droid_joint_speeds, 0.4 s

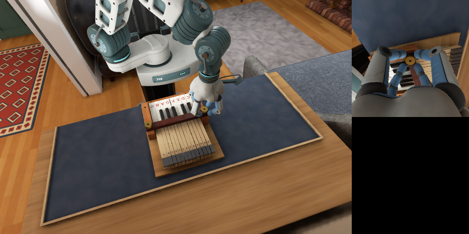R joints 74 -115 27 99 0 54 100, 410 106 109, 0 0 -100, 51 -86 0, 36, tips 0 -27 158, 27 0 158, 0 28 158, -28 0 157. Torso joints 541. Base. Camera 751 -75 621, -55 11 -83, 29 96 -6

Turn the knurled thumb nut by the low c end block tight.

[-0.15, 0.12, -0.08, 0.13, 0.01, -0.05, -2.13, 0.78, 0.000, 0.000, 0.000, 0.000, 0.000, 0.000, 0.000, 0.000, 0.000, 0.000, 0.000, 0.000, -0.001, 0.000, 0.000, 0.000]
